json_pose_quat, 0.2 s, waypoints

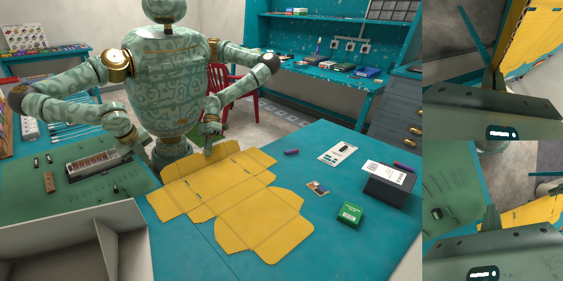R 376 -278 82, 0 34 -94, 2 94 34, 0. L 422 -50 44, 46 -50 -73, 84 -1 54, 3. Base. Camera 1037 -489 578, -68 51 -53, 60 80 -1
{"right": {"position": [0.376, -0.278, 0.082], "rotation": [0.001, -0.010, -0.985, -0.175], "gripper": 0.000}, "left": {"position": [0.422, -0.050, 0.044], "rotation": [0.367, 0.712, 0.598, 0.016], "gripper": 0.003}, "base": [0.000, 0.000, 0.000]}

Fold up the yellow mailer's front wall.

{"right": {"position": [0.376, -0.277, 0.082]}, "left": {"position": [0.423, -0.044, 0.049], "rotation": [0.291, 0.709, 0.639, -0.072], "gripper": 0.000}}
